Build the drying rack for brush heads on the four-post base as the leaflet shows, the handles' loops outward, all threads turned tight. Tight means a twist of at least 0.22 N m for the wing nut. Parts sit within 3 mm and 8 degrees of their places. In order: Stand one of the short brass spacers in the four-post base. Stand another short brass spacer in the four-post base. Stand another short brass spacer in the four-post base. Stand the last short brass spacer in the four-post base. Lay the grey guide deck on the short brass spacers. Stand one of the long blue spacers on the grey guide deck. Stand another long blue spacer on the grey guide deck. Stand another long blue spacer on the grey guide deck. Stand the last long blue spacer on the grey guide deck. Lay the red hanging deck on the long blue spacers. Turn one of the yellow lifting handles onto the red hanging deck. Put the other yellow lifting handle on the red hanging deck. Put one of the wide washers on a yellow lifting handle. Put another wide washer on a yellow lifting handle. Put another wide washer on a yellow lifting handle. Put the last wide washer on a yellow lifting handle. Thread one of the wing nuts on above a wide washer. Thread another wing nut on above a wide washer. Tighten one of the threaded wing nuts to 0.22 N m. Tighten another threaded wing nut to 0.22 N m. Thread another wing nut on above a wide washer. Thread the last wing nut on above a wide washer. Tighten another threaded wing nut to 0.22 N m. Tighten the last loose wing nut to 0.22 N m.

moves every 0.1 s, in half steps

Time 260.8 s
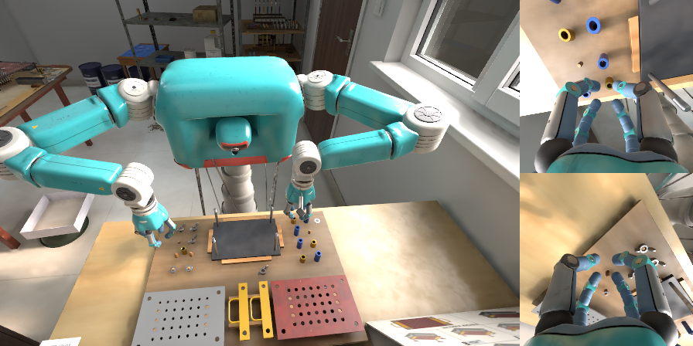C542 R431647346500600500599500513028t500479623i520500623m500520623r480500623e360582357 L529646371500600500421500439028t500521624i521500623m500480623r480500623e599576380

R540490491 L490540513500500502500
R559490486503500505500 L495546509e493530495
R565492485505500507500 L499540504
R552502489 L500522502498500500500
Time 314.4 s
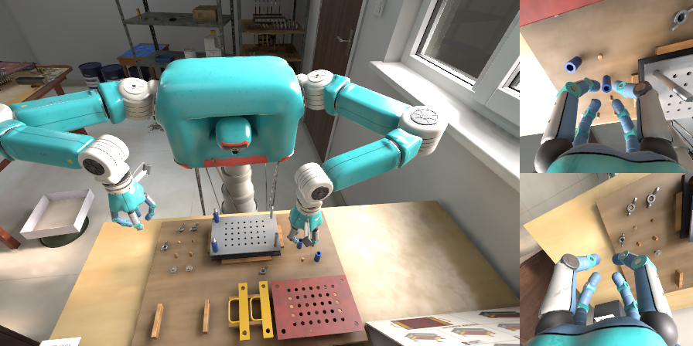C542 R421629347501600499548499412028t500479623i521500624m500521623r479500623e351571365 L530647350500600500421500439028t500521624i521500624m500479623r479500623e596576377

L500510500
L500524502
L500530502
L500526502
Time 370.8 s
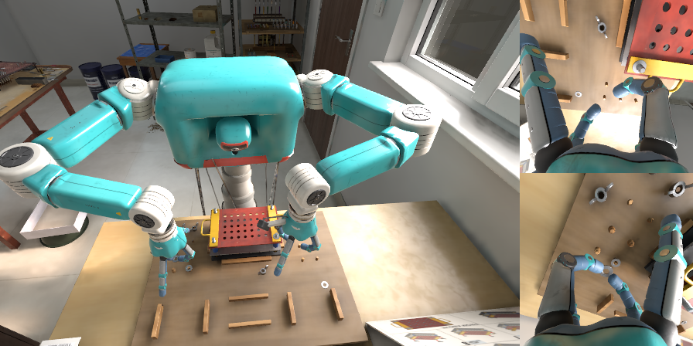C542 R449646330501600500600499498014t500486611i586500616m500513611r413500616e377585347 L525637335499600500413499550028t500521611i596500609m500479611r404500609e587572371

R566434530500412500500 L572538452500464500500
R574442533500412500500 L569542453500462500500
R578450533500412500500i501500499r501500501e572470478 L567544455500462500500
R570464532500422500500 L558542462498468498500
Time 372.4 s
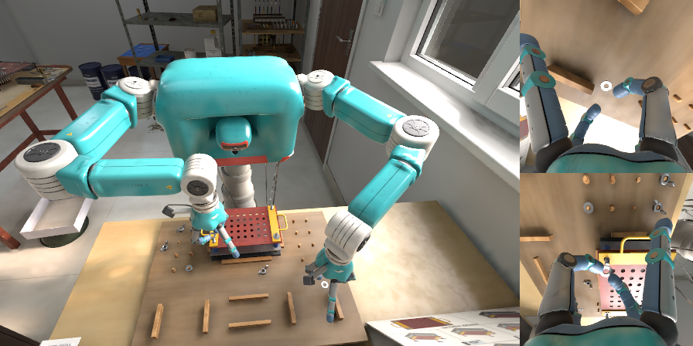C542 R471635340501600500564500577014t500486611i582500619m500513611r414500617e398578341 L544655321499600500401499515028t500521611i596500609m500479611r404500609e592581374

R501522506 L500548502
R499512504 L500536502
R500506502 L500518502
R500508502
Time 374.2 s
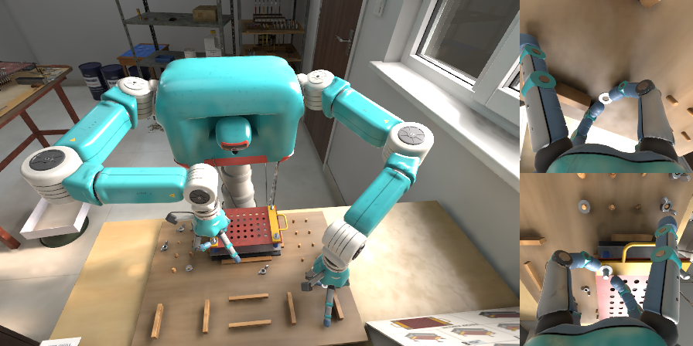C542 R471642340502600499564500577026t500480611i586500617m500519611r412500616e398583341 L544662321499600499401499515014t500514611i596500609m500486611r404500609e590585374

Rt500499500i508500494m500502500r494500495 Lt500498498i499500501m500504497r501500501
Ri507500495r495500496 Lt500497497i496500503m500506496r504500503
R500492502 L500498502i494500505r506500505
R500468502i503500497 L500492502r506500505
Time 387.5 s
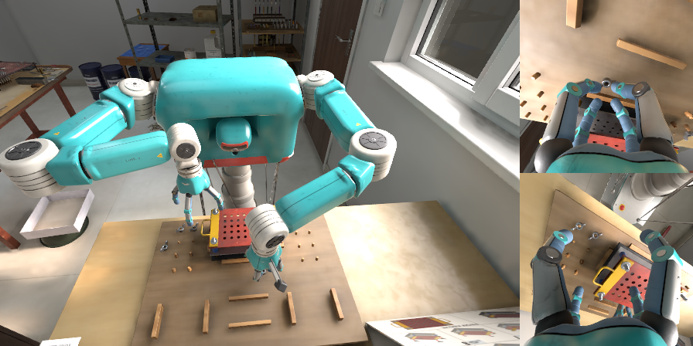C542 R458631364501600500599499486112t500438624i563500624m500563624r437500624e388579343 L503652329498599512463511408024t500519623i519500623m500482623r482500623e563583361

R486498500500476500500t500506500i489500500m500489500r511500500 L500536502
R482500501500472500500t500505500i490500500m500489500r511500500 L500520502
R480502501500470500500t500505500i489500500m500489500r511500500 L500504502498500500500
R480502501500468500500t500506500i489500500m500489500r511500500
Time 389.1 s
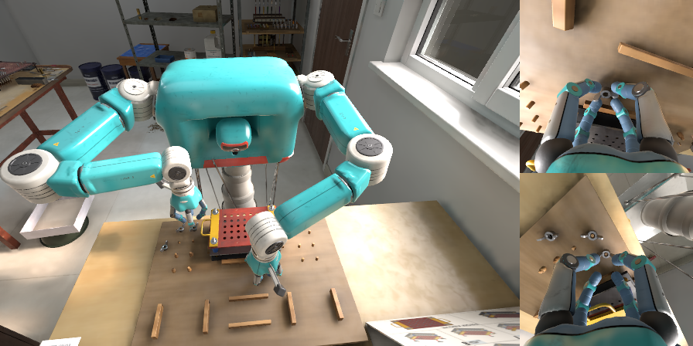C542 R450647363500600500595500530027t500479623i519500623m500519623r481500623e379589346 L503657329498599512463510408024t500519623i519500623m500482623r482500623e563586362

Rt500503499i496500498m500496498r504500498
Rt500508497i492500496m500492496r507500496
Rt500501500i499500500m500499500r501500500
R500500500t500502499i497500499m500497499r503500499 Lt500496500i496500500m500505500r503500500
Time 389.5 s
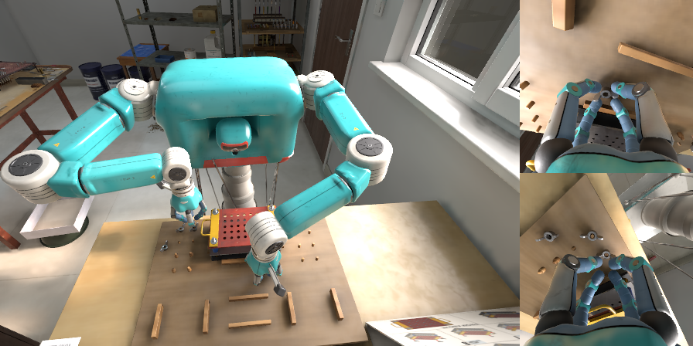C542 R450648363500600500595500530016t500483621i513500620m500513620r487500620e379590346 L503657329498599512463510408024t500519623i519500623m500482623r482500623e563586362

R500518500t500498501i503500502m500504502r497500502 Lt500495500r504500500
R500538500t500499501i505500502m500505502r495500502 Lt500495500i495500500m500506500r504500500
R500542502 Lt500495500i495500500m500506500r505500500
R500536502 Lt500495500i495500500m500506500r504500500
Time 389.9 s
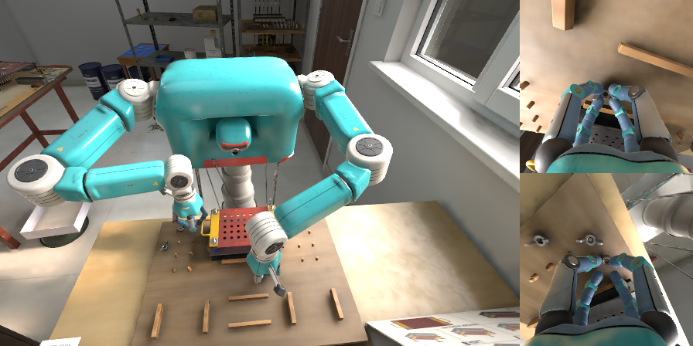C542 R450655363500600500595500530022t500481623i517500623m500517623r483500623e379594347 L503657329498599512463510408013t500513623i514500623m500487624r486500623e563586362

R500520502 Lt500495500i495500500m500502499r505500500
Lt500500499i499500500m500501499r505500500
R500498500 Lt500501499i500500499r505500500
Lt500495498i494500497m500508497r504500498
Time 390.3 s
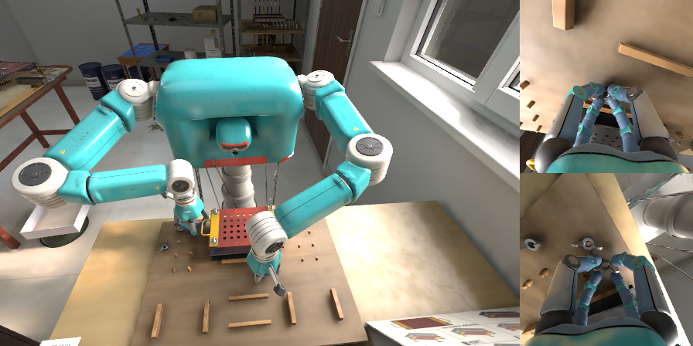C542 R450657363500600500595500530024t500481623i518500623m500518623r481500623e379596347 L503657329498599512463510408012t500513623i513500624m500487624r489500624e563586362

R500498502 Lt500491497i489500495m500512495r508500495
L500494500
L500472500m500508496
L500444502500494500500t500494497i492500496m500509495
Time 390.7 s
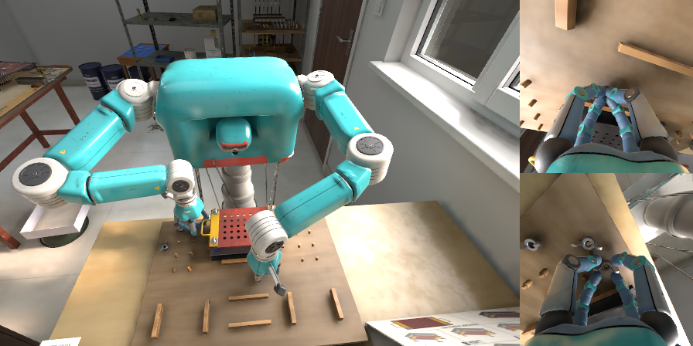C542 R450658363500600500595500530024t500481623i518500623m500518623r481500623e379596347 L503655329498599512463510408003t500507622i510500622m500491623r491500622e563585361

L501430506498464498500t500495497i491500495m500510494r508500495e516452502
L505432511496430497500t500494496i489500494m500511493r509500494
L510436518496412497500t500493496i488500494m500513493r510500494
L514442526496408497500t500492495i487500492m500514492r512500493
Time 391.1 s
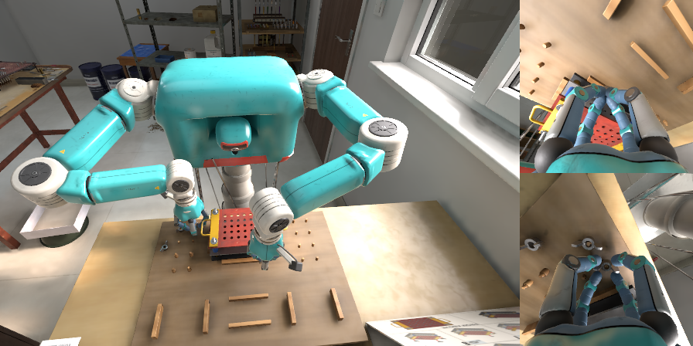C542 R450658363500600500595500530024t500481623i518500623m500518623r481500623e379596348 L504641331495600508506509401003t500507622i510500622m500491623r491500622e568575363

L519448535498404500500t500491495i486500492m500515491r513500492
L522452542500404502500i485500491m500516490r514500491
L526460544499406504500
L526468546501408504500
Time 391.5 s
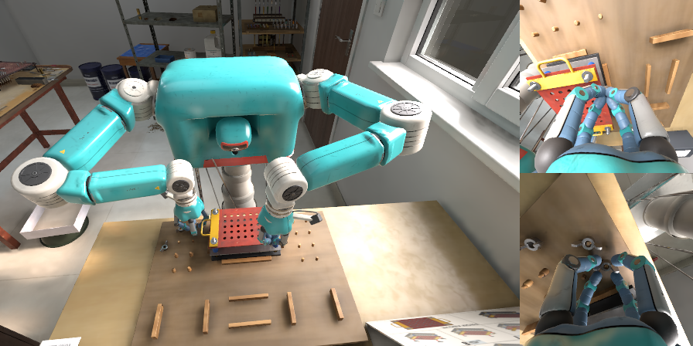C542 R450658363500600500595500530024t500481623i518500623m500518623r481500623e379596348 L509631339490600502569508428003t500507622i509500622m500491623r491500622e579566368

L522484542503422505500
L516496531503444505500
L510500516502468502500
hold
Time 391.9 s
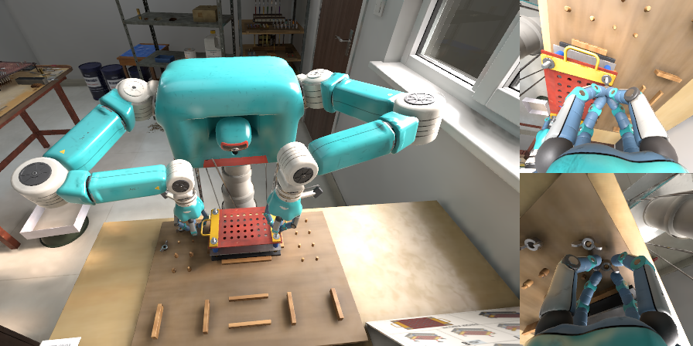C542 R450658363500600500595500530024t500481623i518500623m500518623r481500623e379596348 L512630345487599499593511464003t500507622i509500622m500491623r491500622e586564372

hold
L498498502
Rt500504500i496500500m500496500r504500500 L498500502500498500500
Ri495500500m500495500r505500500 L498506502500482500500
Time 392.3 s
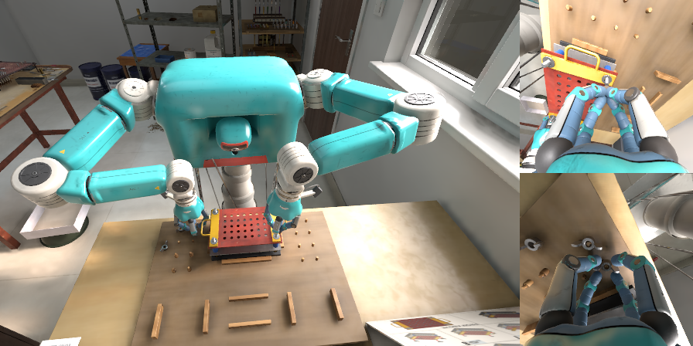C542 R450658363500600500595500530023t500482623i518500623m500518623r482500623e379596348 L512630345487599499593511466003t500507622i509500622m500491623r491500622e586564372

Rt500504500m500495500r505500500 L497514504500468500500
Rt500504500i495500500m500495500r505500500 L497516504500472500500
Rt500504500i495500500m500495500r505500500 L498514502500486500500e496500497
Rt500504500i495500500m500495500r505500500 L500512502500494500500
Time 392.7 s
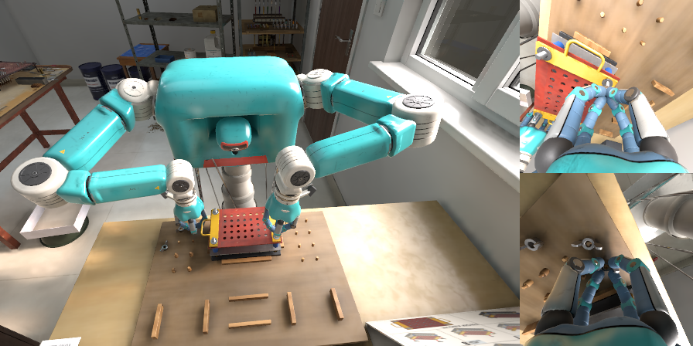C542 R450657363500600500595500530012t500487623i513500623m500512624r487500624e379596348 L512633345488599497598511483003t500508622i509500622m500492623r491500622e585565371

Rt500505500i494500500m500494500r506500500 L500512502
Rt500502499i496500498m500495498r505500498 L500508502
Rt500505497i491500494m500491494r510500494 L498502502
Rm500491494
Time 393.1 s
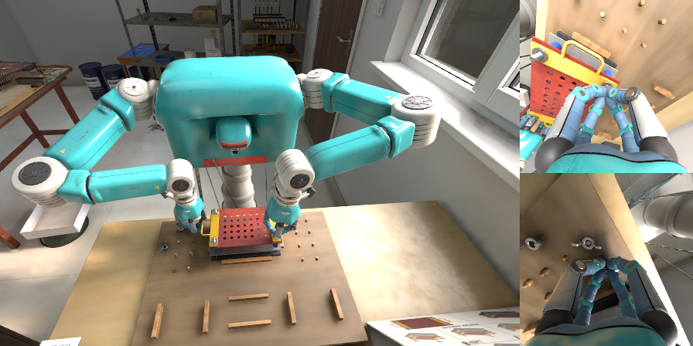C542 R450657363500600500595500530007t500489623i509500623m500509623r491500623e379595348 L512635345488599497598511484001t500508622i509500622m500493622r495500620e585565371

R500496502t500507497i491500495m500490495r509500495 Lr509500495
R500474502i489500495m500490495r511500494
R500448500500498498500t500506497i488500494m500489494r512500494
R500430500500488498500i487500493m500487493r513500493
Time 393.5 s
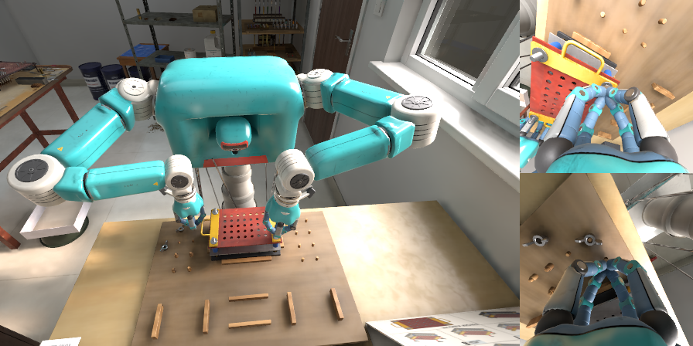C542 R450652363501600500595499530003t500492622i509500623m500508623r491500623e379592347 L512635345488599497598511484002t500508622i509500622m500493622r495500620e585565371

R500424500500474500500t500507496i486500492m500486492r515500492
R506440501500446500500t500508495i484500491m500485491r516500491
R510462503500422500500t500509495i483500490m500484490r517500490
R514472502500410500500
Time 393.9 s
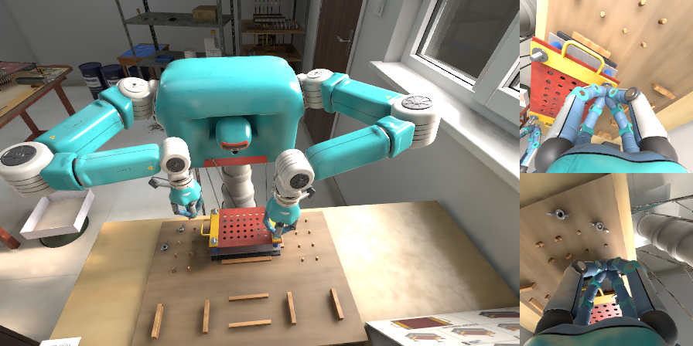C542 R451640363501600500577499563003t500492622i509500623m500508623r491500623e380583345 L512635345488599497598511484002t500508622i509500622m500493622r495500620e585565371

R518474503500408500500
R522476503500408500500
R522478503500408500500
R522480503500408500500
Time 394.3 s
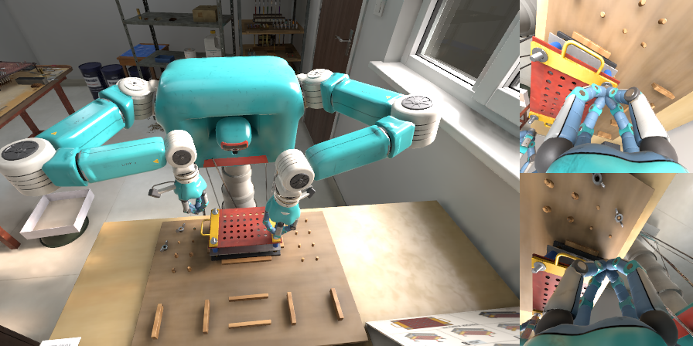C542 R456635363501600500519500598003t500492622i509500623m500508623r491500623e385579343 L512635345488599497598511484002t500508622i509500622m500493622r495500620e585565371

R524480503500408500500
R524480503500408500500
R523482505500408500500
R524484503500408500500
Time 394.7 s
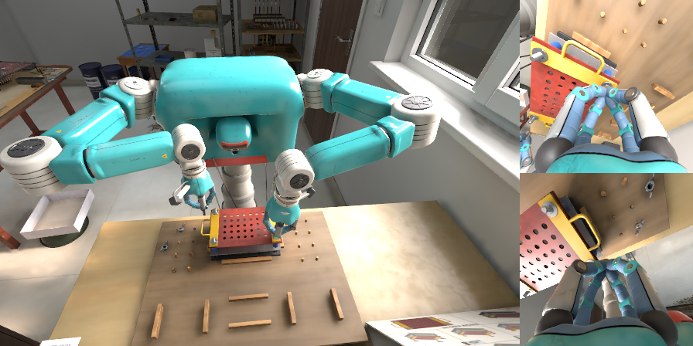C542 R461631364501600500452500588003t500492622i509500623m500508623r491500623e391577342 L512635345488599497598511484002t500508622i509500622m500493622r495500620e585565371

R526486504500408500500e529488494
R528488504500408500500e529488494
R528490504500410500500
R520496503500428500500
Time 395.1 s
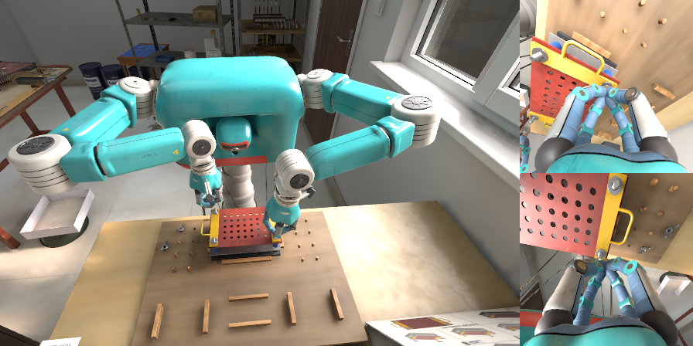C542 R467629365500600500407500538003t500492622i509500623m500508623r491500623e398575341 L512635345488599497598511484002t500508622i509500622m500493622r495500620e585566371

R514502502500448498500
R506502503500472498500
R502500502500490500500
hold
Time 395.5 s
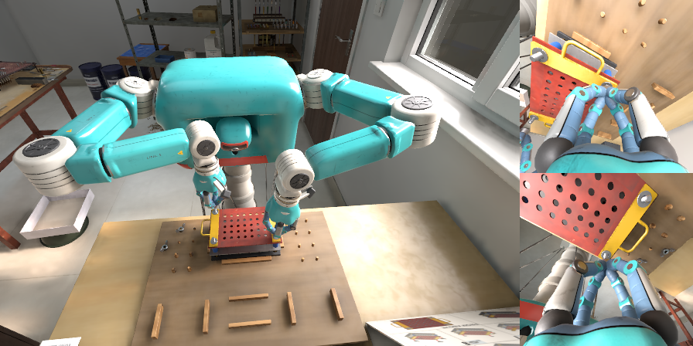C542 R469630365501600500401501513003t500492622i509500623m500508623r491500623e400576340 L512635345488599497598511484002t500508622i509500622m500493622r495500620e585565371

hold
R500506502500482500500
R500514502500466500500
R500516502500472500500
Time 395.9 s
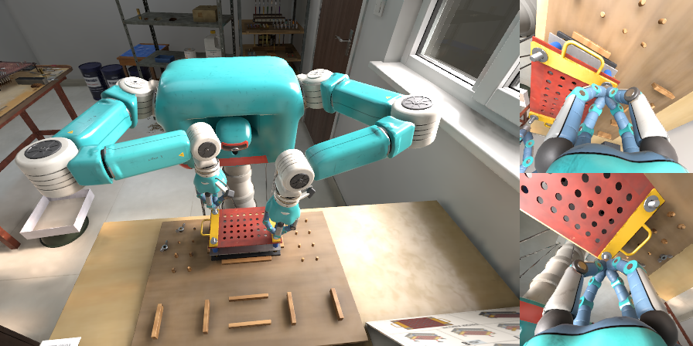C542 R469632365501600500400501501003t500492622i509500623m500508623r491500623e400577340 L512635345488599497598511484002t500508622i509500622m500493622r495500620e585566371

R500514502500484500500
R500514502
R500512502
R502512502
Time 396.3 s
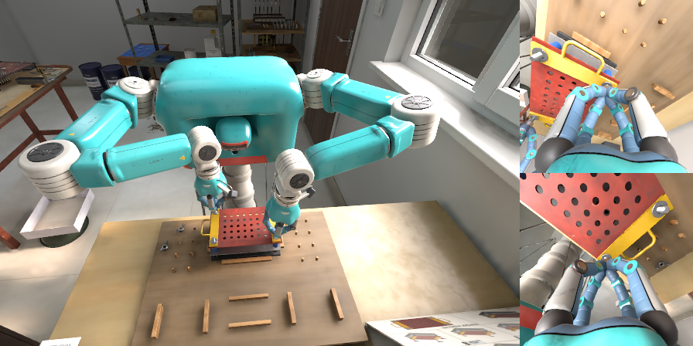C542 R469634365501600500400501493003t500492622i509500623m500508623r491500623e400578340 L512635345488599496598511484002t500508622i509500622m500493622r495500620e585566371

hold
R502512500
R502506500
L500500502500500498500
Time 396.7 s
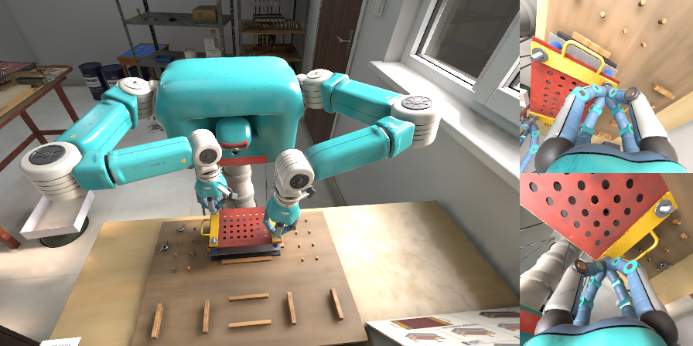C542 R469635365500600500400500493003t500492622i509500623m500508623r491500623e400580340 L512635345488599497598511484002t500508622i509500622m500493622r495500620e585566371

R502500500 L498500502501500494500
R500504502500508498500 L496500501504508488500
R500504502500544498500 L496502499504546484500
R498504502500584500500 L496502501502586484500t500490494
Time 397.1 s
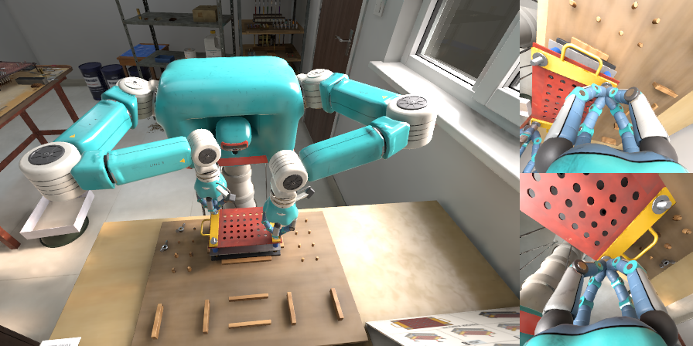C542 R469636365501600500400501507003t500492622i509500623m500508623r491500623e400580340 L512635345496600499595504470002t500508622i509500622m500493622r495500620e581565369

R498504502500604500500 L496502501499604490500
R498504502500610500500 L498502502499608496500
R498504502500610500500 L498502500500610500500
R498504500500608500500 L498502500500608500500
